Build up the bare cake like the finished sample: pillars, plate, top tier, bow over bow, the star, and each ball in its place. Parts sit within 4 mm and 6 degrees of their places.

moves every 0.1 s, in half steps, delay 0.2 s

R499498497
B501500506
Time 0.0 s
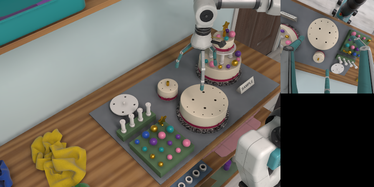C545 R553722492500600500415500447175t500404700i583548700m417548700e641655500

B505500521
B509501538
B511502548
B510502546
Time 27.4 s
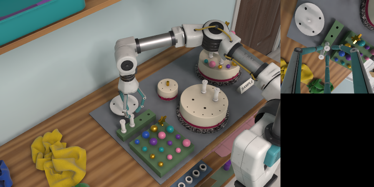C545 R480757472500600500567500425036t500476699i521512700m479513700e566679496

hold
R500510496
R500522496
R499540497
R499550497
R499558497
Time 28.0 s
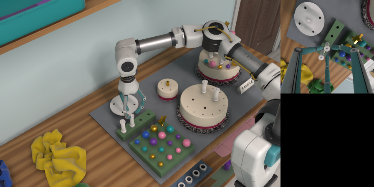C545 R480760471500600500567500425036t500476699i521512700m479513700e566681496

R499562497t500502500i497498500m503498500
R499560497i496498499m505497499
R501554498t500505499i493496498m507496498
R499542497t500504500i497498500m503498500
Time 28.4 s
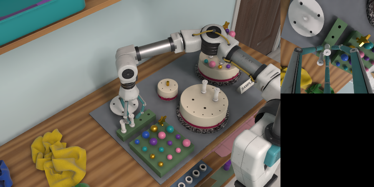C545 R480770472500600500567500425032t500477699i519511699m481511700e565686497

R502530497t500502500i498499500m503498500
R500516496t500504499i495497499m506497499
R500508496t500501500i499500500m501499500
Rt500504499i495497499m504497498
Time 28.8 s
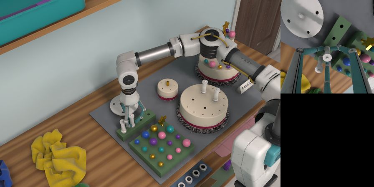C545 R480776471500600500567500425021t500481699i515508699m487508699e564689497

Rt500500501i501500501m500500501
Rt500503501i498499501m502499501
Rt500500501i499499500m501500500
Rt500505499i494496498m506497498
Rt500504498
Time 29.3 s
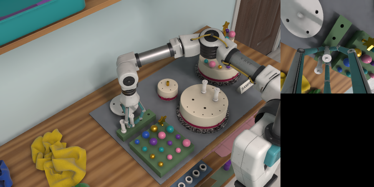C545 R480777471500600500567500425017t500484700i513507699m489507699e564689497

Rt500506498i493496498m506496498
hold
Rt500505499
hold
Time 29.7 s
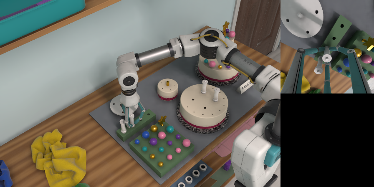C545 R480777471500600500567500425014t500485699i511507699m490506699e564689497

Ri494496498
hold
R501492498
R501482498
R499466497
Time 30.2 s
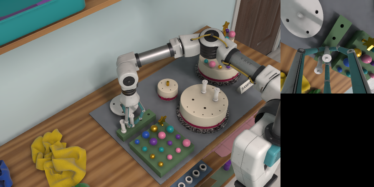C545 R480777471500600500567500425014t500485699i511507699m489506699e564689497

R499452497
R504446498
R512448500
R528458503500502500500
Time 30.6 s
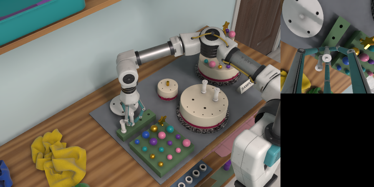C545 R480772471500600500567500425014t500485699i511507699m489506699e565686497

R550464507500506500500
R574466510500512500500
R597466515500518500500
R614464516499524497500
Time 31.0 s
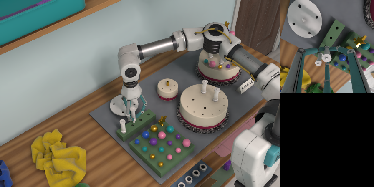C545 R485765473500600500565500424014t500485699i511507699m489506699e571682501

R625460518499526497500e608462550
R632460518499528497500
R636460515500528500500
R639464515498528499500
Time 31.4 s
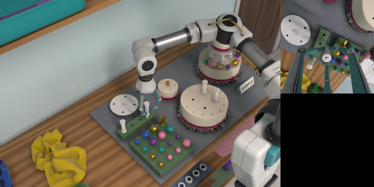C545 R503760476500600500555500417014t500485699i511507699m489506699e588676509

R640466513499528497500
R641470511499528497500
R640474508499528497500i495495498
R640478508499528497500e640496513
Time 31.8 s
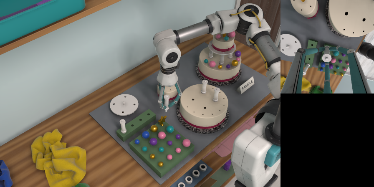C545 R525754478499600500542500409014t500485699i511507699m489506699e609672514

R637480506499526497500
R628484506501522498500
R613486503501518498500
R589494503
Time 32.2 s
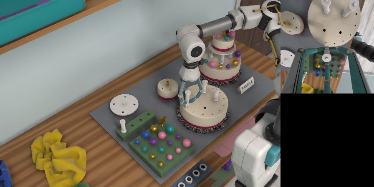C545 R547751480499600500527500404014t500484699i512506699m490506699e631672516

R564500502
R540504499499502497500
R522502499
hold
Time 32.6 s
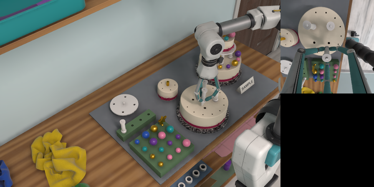C545 R562750481499600500521500402014t500484699i512506699m490506699e644674515

Ri494496498m504497499
hold
hold
R498506496
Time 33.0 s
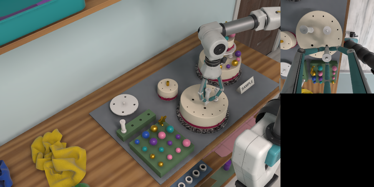C545 R564750481500600500521500402015t500485699i512507699m489506699e645675515

R496516495
R497520493
R497520493
R499518494
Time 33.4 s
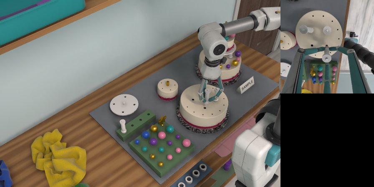C545 R563752481500600500521500402015t500485699i511507699m489506699e644675515

R499520497
R499526497e506508501
R499532497
R499532497
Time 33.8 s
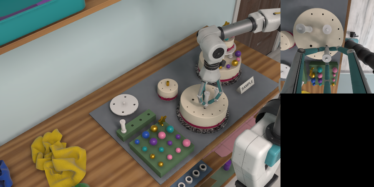C545 R563755481501600500521500402015t500485699i511507699m489506699e643677516

R500528496
R499518497
hold
hold
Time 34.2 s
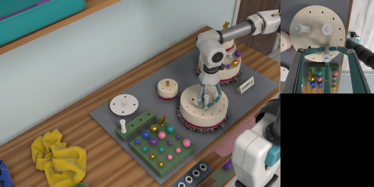C545 R563761481500600500521500402015t500485699i511507699m489506699e643678516

hold
Rt500504499i496497499m504497499
Rt500501500i499499500m501499500
Rt500499500i501500500m499500500
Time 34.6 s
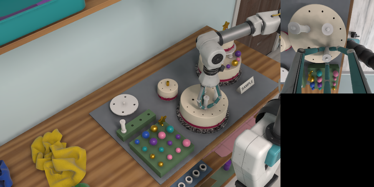C545 R563761481500600500521500402017t500483700i513507699m488506699e643678516

Rt500499500i501501500m499501500
Rt500498500i502501500m498501500
Rt500498500i502501500m498501500
Rt500494500i505503500m494504500
Ri506503500m493504500
Ri505503500
Rm497502500
hold
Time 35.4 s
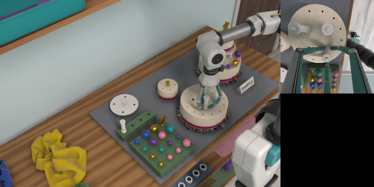C545 R563761481500600500521500402031t500477700i518511699m482510699e643678516

hold
R499488497
R499476497
R499458497
R500442496
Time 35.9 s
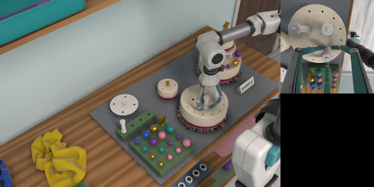C545 R563760481500600500521500402034t500477700i520512699m480512699e643678516

R499426497
R499420497
R496426495
R490442494e502474492
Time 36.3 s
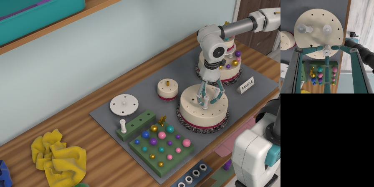C545 R563750481500600500521500402034t500477700i520512699m480512699e644674515

R474462489
R455480486
R430494480
R409504477
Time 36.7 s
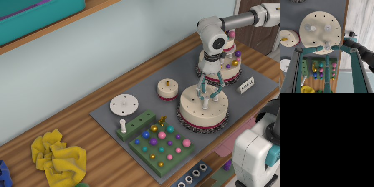C545 R560743480500600500521500402034t500477700i520512699m480512699e641670514

R388512472
R373516469t500499500i501500500
R364520469e367492487
R361520471
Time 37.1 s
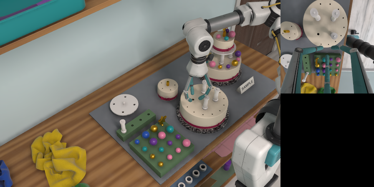C545 R544744477501600500521499402034t500477700i520512699m480512699e623667514

R358522472
R358522472
R358524472
R359524470m499501500
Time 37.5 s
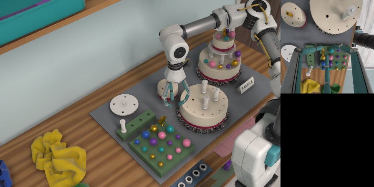C545 R521748473501600500521499402035t500476700i521512699m480512699e600667510

R359524470
R359522470
R359522470
R363520470
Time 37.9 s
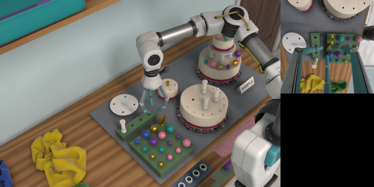C545 R499752469501600499521499402036t500476700i521512699m479512700e579671503

R376518473
R394516477
R420514481
R443514486
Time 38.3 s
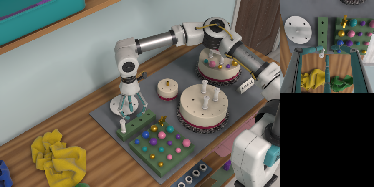C545 R478755465501600499521499402036t500476700i521512699m479513700e562676491

R469510490
hold
R495500497
hold
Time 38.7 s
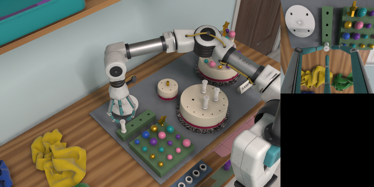C545 R471758463501600500521499402036t500476700i521512699m479513700e557679486

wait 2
R499510497
R499522497502502501500
R499540497
R500550496
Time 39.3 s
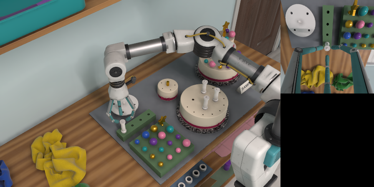C545 R470759463500600500521500402036t500476700i521512699m479513700e556680487

R502558497
R502562497t500503500i497499500m502498500
R501560498t500504499i496498499m504497499
R499554497t500505498i493497498m507496498
